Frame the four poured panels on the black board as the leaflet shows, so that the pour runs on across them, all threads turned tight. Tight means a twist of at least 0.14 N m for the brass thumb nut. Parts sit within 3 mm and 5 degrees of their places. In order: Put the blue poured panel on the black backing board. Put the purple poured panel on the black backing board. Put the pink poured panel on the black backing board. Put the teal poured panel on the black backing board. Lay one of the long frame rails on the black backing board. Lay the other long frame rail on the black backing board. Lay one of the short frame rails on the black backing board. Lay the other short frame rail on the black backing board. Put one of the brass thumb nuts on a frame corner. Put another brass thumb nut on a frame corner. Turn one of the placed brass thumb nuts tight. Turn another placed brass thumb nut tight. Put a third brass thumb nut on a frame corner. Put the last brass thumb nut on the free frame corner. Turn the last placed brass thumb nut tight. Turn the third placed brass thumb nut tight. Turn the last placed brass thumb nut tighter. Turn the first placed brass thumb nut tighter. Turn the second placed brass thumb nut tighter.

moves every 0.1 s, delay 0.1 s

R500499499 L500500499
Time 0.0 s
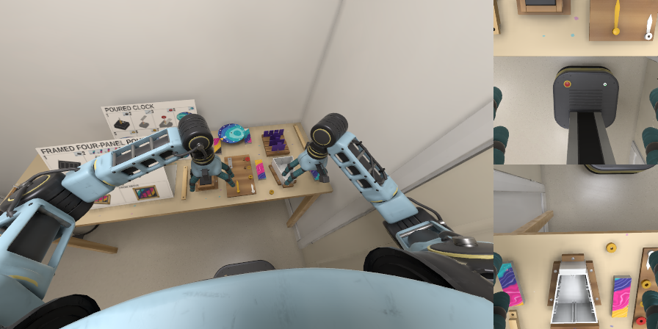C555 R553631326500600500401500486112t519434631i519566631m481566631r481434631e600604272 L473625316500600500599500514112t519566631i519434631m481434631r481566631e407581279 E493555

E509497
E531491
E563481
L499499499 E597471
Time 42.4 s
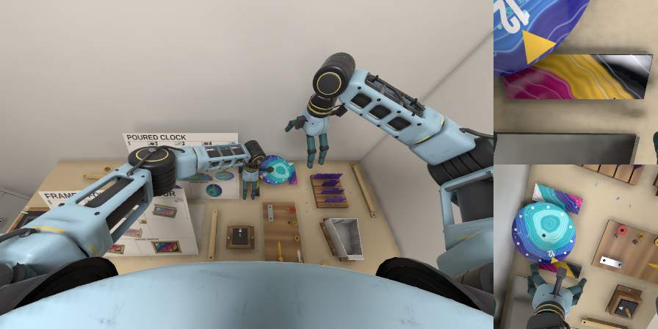C557 R547606334500600500532500405112t519425626i519575626m481575626r481425626e605568288 L504675333493600499502499400112t518573627i519426627m481426626r481574627e450586295 E500557

L499508499
hold
hold
hold
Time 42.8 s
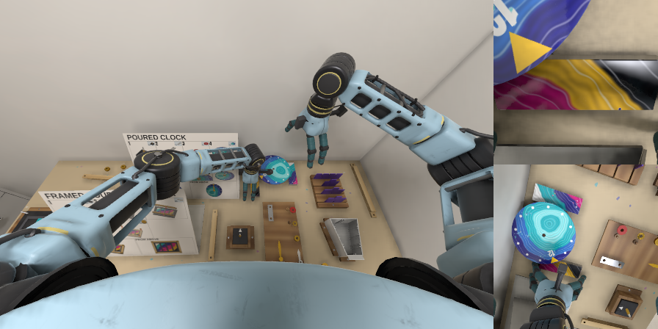C557 R547606334500600500532500405112t519425626i519575626m481575626r481425626e605568288 L504677333493600499502500400112t518573627i519426627m481426626r481574627e451587295 E500557

Lt500495503i500507504m500505503r500494503
Lt500489505i500512505m500511505r500488505
Li500507503m500511504r500489504
Lt500500501i500501500m500504502r500495502
Lt500496501m500503501r500497501
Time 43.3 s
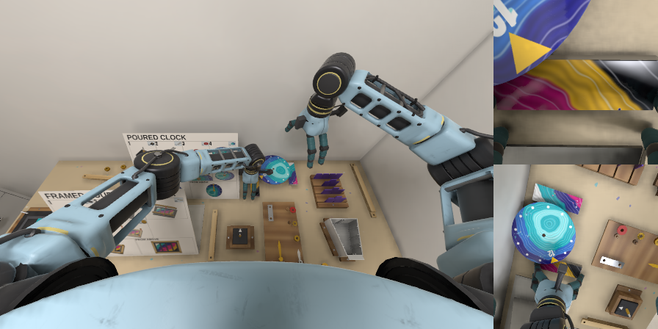C557 R547606334500600500532500405112t519425626i519575626m481575626r481425626e605568288 L504677333493600499502500400112t518567630i519431629m481436631r481564631e451587295 E500557

L499499498t500493503i500507503m500507503r500493503
L499499491t500489504i500512505m500514504r500487504
L499499483t500489503i500517505m500515503r500485503
L499500475i500518505m500511502
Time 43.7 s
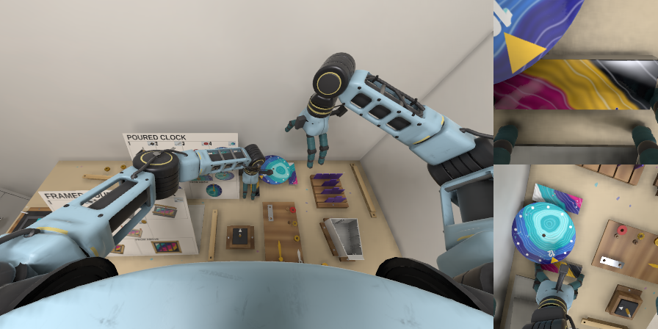C557 R547606334500600500532500405112t519425626i519575626m481575626r481425626e605568287 L504677331493600500502500400112t518564631i519431629m481446634r481553634e449587295 E500557

L499500470
L499500468i500516505m500503501
L499499469
L499499474
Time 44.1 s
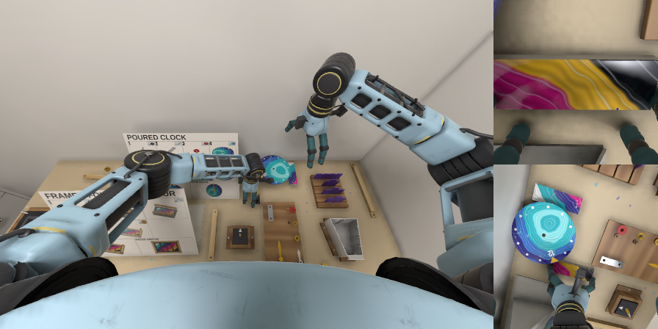C557 R547606334500600500532500405112t519425626i519575626m481575626r481425626e606568288 L504677321493600500501500400112t518565631i519432629m481452635r481547635e444588295 E500557

L499500480
L499500487
hold
hold
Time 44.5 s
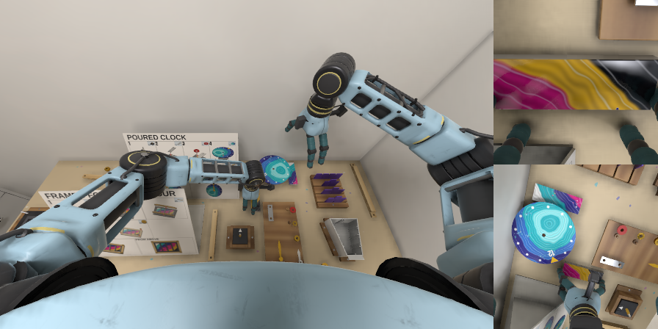C557 R547606334500600500532500405112t519425626i519575626m481575626r481425626e605568288 L504677316493600500502500400112t518565631i519431629m481452635r481547635e442588295 E500557

hold
R500508501500501500500 Lt500493502i500512504m500502500
R502519504500503501500 Lt500498501i500504502m500501500
R505536508500506501500 Lt500501500i500499499m500499500r500501500
R507550512500508502500 L500498500t500503500i500497498m500496501r500504501
